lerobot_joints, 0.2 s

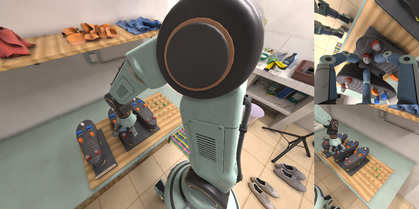R joints -17 8 123 -3 42 15, 354 111 179, 0 0 -100, 100 7 0, 40, tips 0 -28 133, 24 14 132, -25 14 132. Torso joints 285. Base. Camera 34 163 714, 53 -40 -75, -60 -80 0
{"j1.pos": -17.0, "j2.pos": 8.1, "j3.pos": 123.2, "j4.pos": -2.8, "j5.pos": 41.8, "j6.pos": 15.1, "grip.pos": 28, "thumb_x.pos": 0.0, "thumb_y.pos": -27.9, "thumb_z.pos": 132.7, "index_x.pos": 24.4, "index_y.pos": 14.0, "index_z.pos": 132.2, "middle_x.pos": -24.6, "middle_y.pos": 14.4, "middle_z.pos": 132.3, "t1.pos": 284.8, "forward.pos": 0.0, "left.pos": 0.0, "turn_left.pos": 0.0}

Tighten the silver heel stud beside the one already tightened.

{"j1.pos": -17.0, "j2.pos": 9.3, "j3.pos": 123.6, "j4.pos": -2.9, "j5.pos": 40.1, "j6.pos": 15.3, "grip.pos": 22, "thumb_x.pos": 0.0, "thumb_y.pos": -22.9, "thumb_z.pos": 132.7, "index_x.pos": 21.0, "index_y.pos": 12.4, "index_z.pos": 132.2, "middle_x.pos": -21.1, "middle_y.pos": 11.8, "middle_z.pos": 132.3, "t1.pos": 284.7, "forward.pos": 0.0, "left.pos": 0.1, "turn_left.pos": 0.0}
